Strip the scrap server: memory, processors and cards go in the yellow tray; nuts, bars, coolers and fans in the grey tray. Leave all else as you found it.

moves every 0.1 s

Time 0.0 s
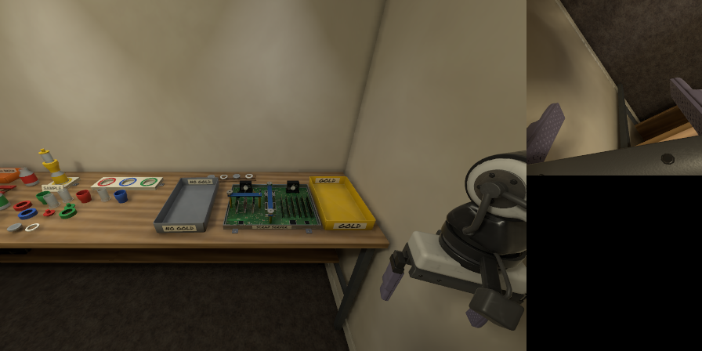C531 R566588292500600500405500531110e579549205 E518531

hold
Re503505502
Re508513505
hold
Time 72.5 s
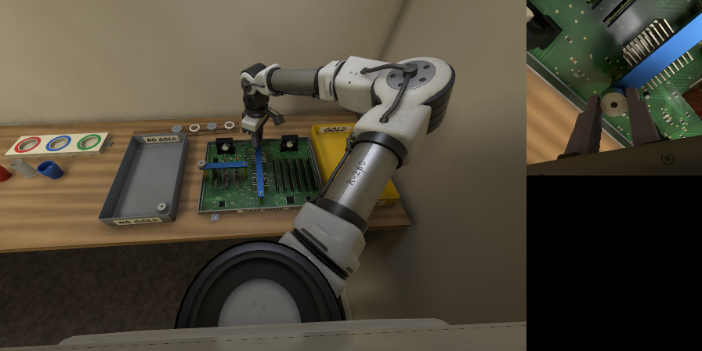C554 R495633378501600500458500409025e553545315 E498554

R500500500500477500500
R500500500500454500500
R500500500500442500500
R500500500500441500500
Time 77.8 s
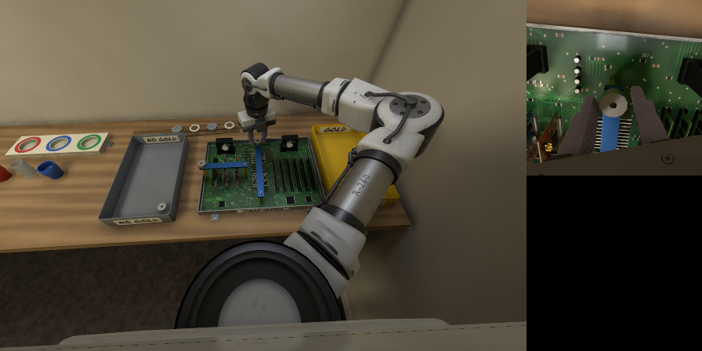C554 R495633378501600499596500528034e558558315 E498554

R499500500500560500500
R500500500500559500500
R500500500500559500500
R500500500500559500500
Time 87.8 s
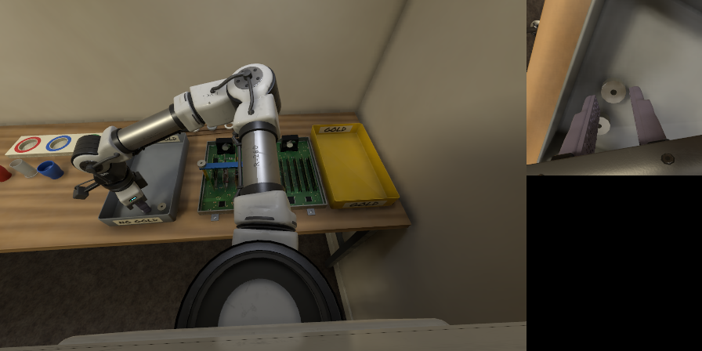C554 R411641321500600499434500575032e497557337 E498554

R529475519500516500500
R535477523500518499504
R537479524500519499500
R537479525500518500500
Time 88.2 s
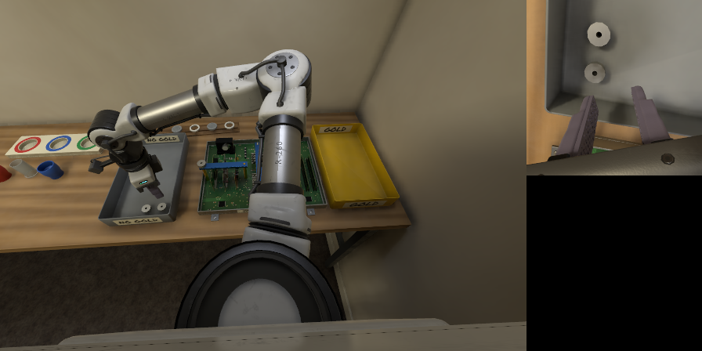C554 R424631329500600499453500588036e512550334 E498554

R536479525500518500500
R536479525500519499504
R536479524500519499500e536499489
R536480525500518500500e536508490
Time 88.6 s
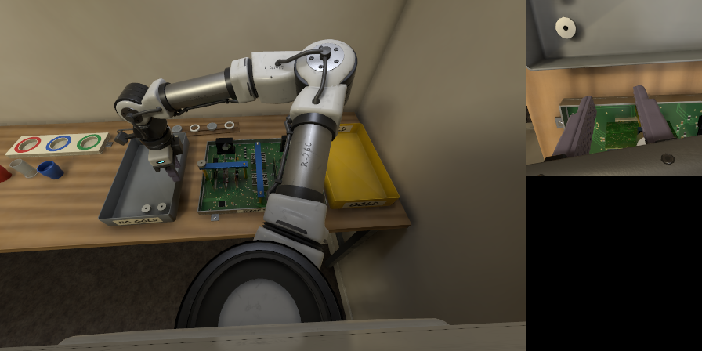C554 R438622339500600500478500597040e527546330 E498554

R536482524500517500500e533506489
R532486522500516499500
R523494515500512499500
R513503509500507500500
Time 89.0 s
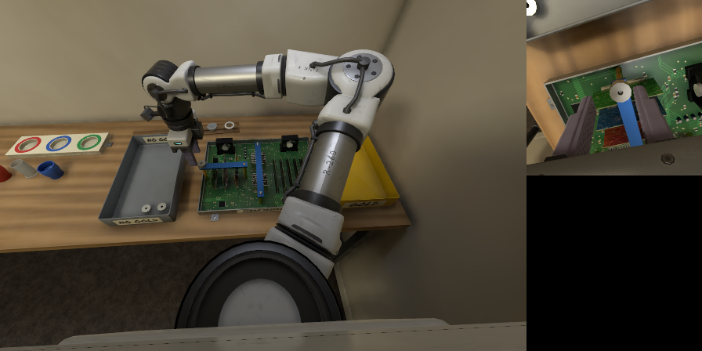C554 R451617348500600499499501600040e538547325 E498554

R506506504
hold
hold
hold
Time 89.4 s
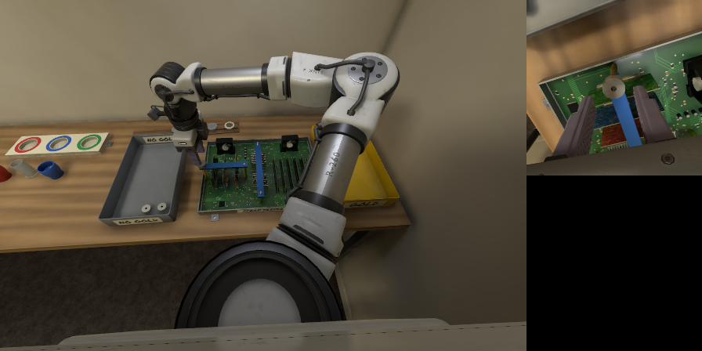C554 R452618349500600500501500600040e539548325 E498554

R499507500
R499514500
R500518500
R501518500
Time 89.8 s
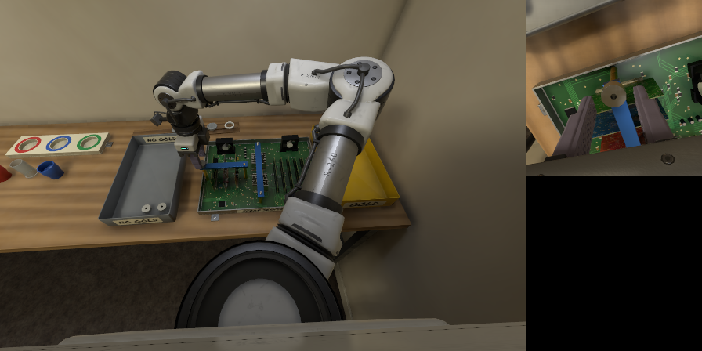C554 R452624349500600499501501600040e539550326 E498554

R500514500
R500510500
R500505500
hold
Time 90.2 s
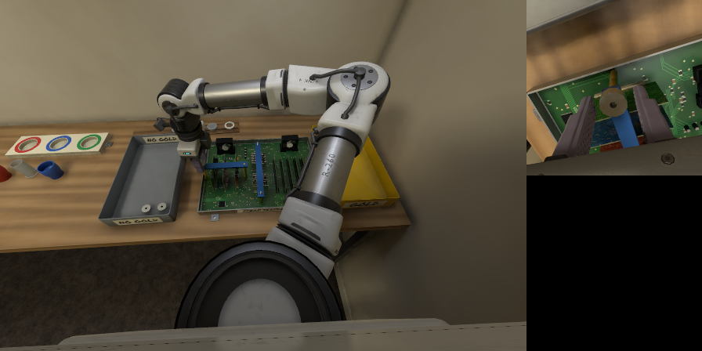C554 R452627349500600500501500600040e539552326 E498554

hold
R500500500500500499479
hold
hold
hold
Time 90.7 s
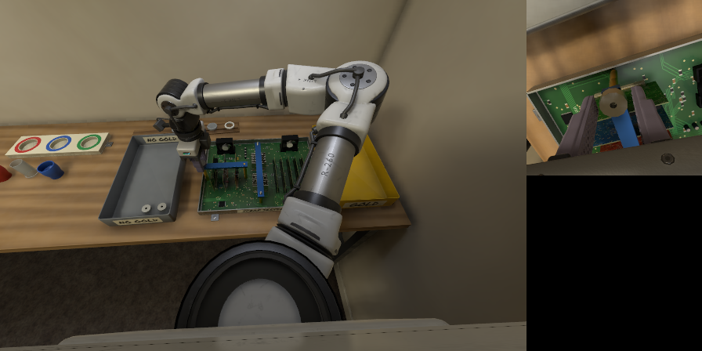C554 R452627349501600500501500600029e538552327 E498554

hold
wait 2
R500500501500500501493
R500500501500500501504
hold
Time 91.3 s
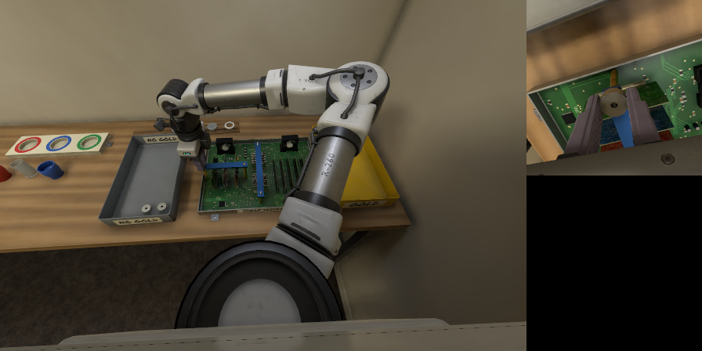C554 R452627349500600499501501600026e539552327 E498554

R500500501500500500500
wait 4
R500500501500478500500
R500500501500456500500
R500500501500443500500
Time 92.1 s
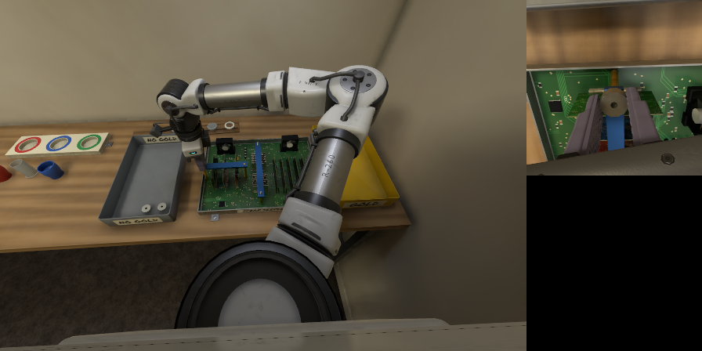C554 R452627349500600499465501594026e539554327 E498554

R500500501500442500500
R500500501500442500500
R500500501500443500500
R500500501500443501500
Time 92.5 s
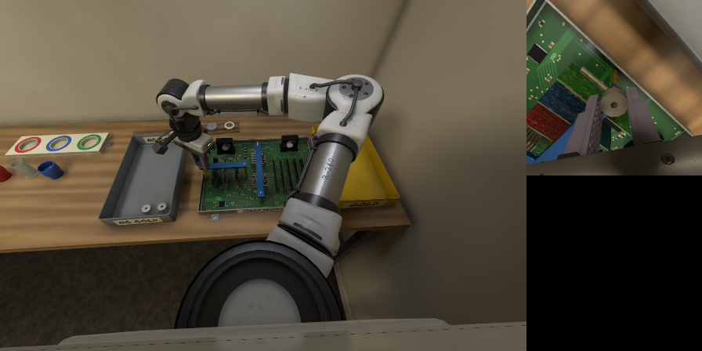C554 R452627349500600499408501540026e539558328 E498554

R500500501500443501500
R500500501500443501500
R500500501500442501500
R500500501500442501500
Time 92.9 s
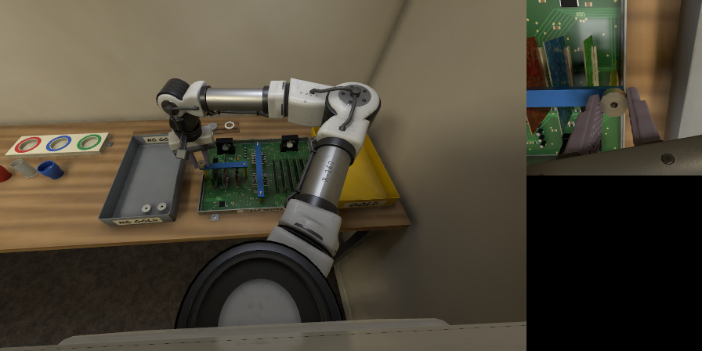C554 R452627349500600499407500463026e540561328 E498554

R501500501500443501500
R501500501500443501500
R501500501500446501510
R501500501500465500508
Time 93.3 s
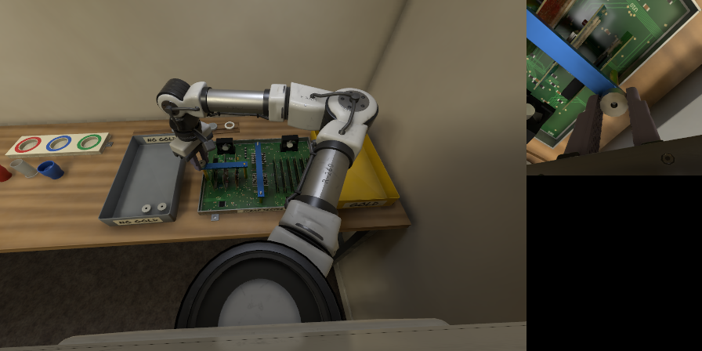C554 R452627349500600499458499409027e540564329 E498554

R501500501500485500500
hold
hold
hold
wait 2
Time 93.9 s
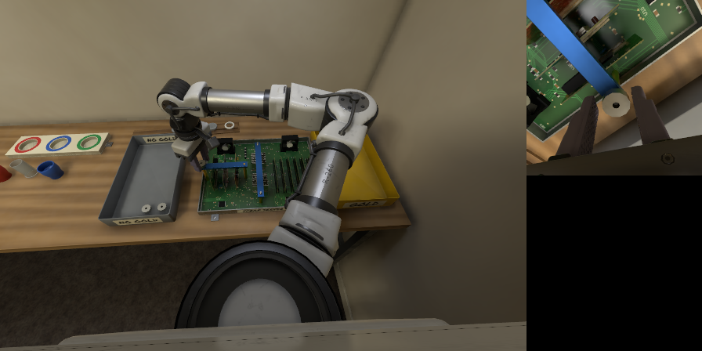C554 R452627349500600499463499407036e540565328 E498554

hold
hold
hold
hold
R500500500500523500500
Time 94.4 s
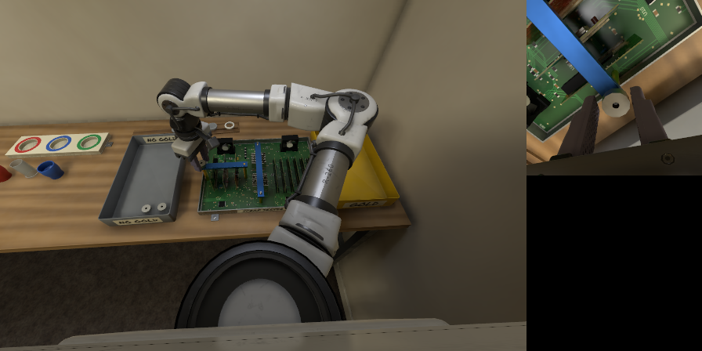C554 R452627349500600499462499408034e540565328 E498554

R500500500500546500500
R500500500500559500500
R500500500500560500500
R500500500500560500500
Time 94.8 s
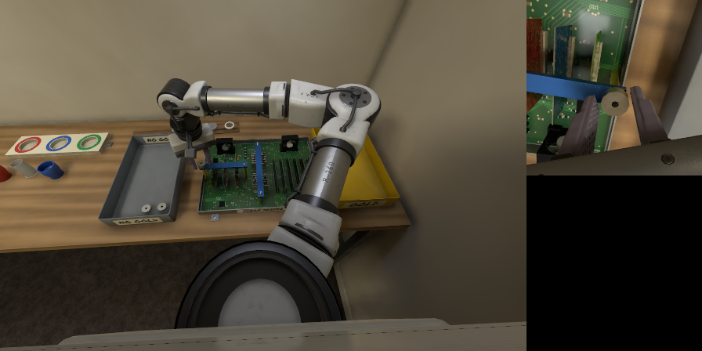C554 R452627349500600499407500463034e540562328 E498554

R500500500500560500500
R500500500500560500500
R500500500500560500500
R500500499500560500500
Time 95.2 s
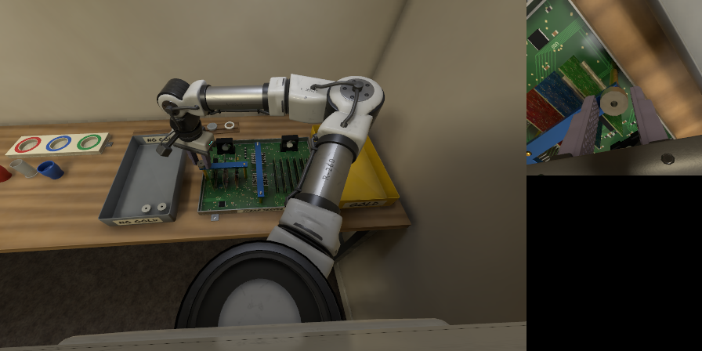C554 R452627349500600500410500543034e540558328 E498554

R499500499500560500500
R500500500499560500500
R500500500499560500500
R500500500500560500500
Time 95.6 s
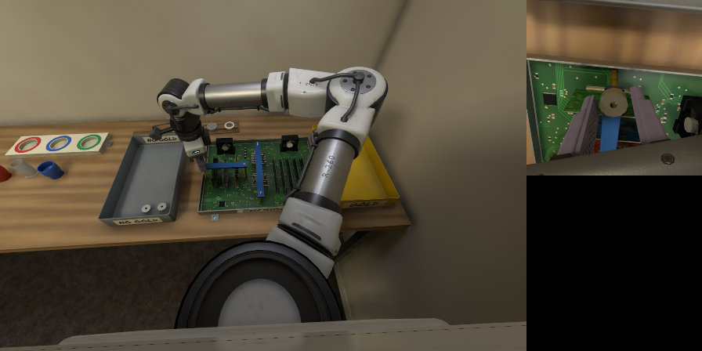C554 R452627349500600499471501596034e539554327 E498554

R500500500500559499500
R499500500500559500500
R500500500500560500500
R500500500500560500500
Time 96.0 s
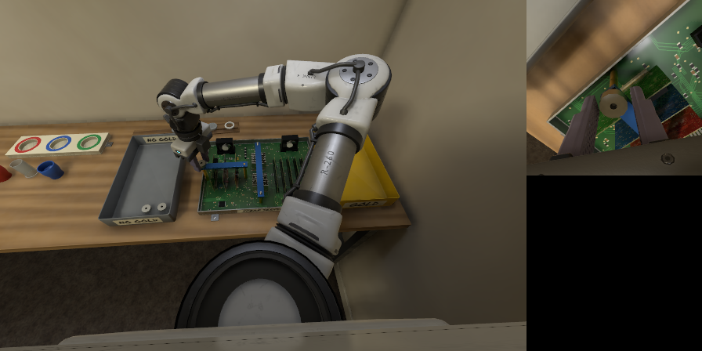C554 R452627349500600499551500586034e538549326 E498554

R500499500500560500500e499493498
R500499500500560500500e501506501
R500500500500560500500
R500501500500560500500
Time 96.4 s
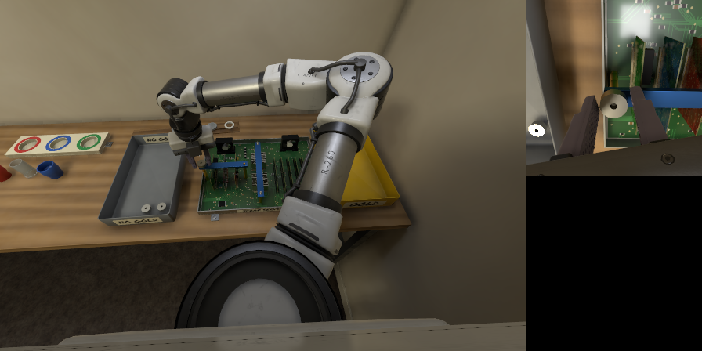C555 R452627349500600500598500521034e538548325 E498554

R500500500500560499500e500502501
R500500500499560499500e502506502
R500501500499560500500
R500500500500560500500e500499500
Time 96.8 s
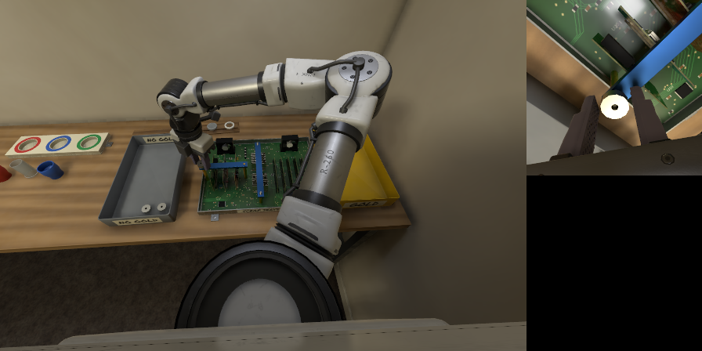C555 R452627349500600499581499442034e537548326 E498554

R500499499500559500500e501506501
R500500500500560500500
R500500501500556500500
R500500500500537500500
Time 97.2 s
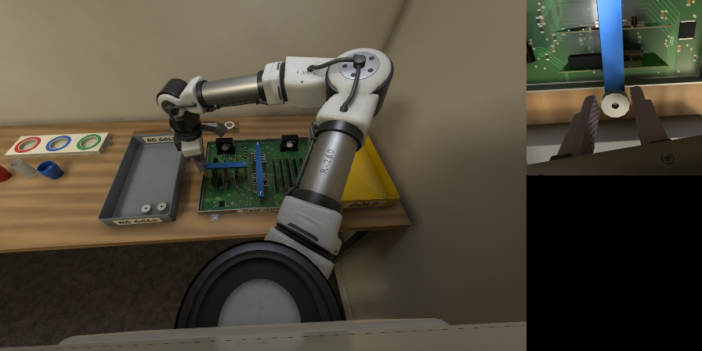C554 R452627349500600500516500401034e537547325 E498554

R500500500
R500500500500503500500
R500500500500500500485
hold
hold
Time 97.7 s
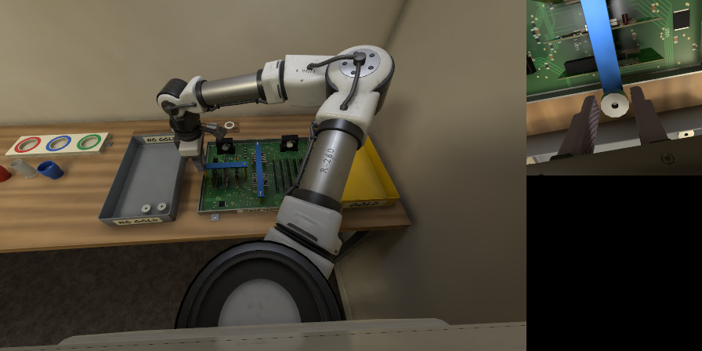C554 R452627349500600500510500401034e537546325 E498554

hold
hold
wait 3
R500500501500500500504
R500500501500496500500
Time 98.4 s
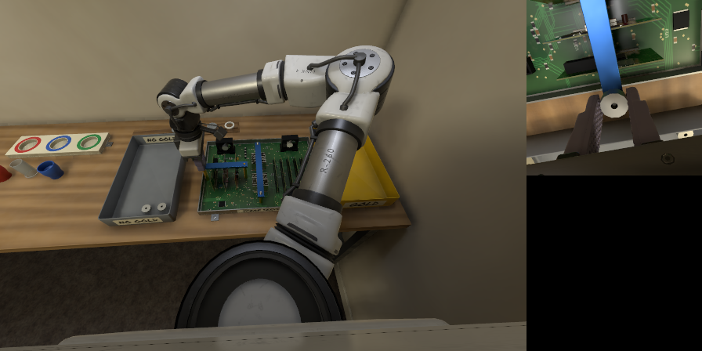C554 R452627349500600499511499401026e537546325 E498554

R500500501500477500500
R500500501500456500500
R500500501500443500500
R500500501500440500500
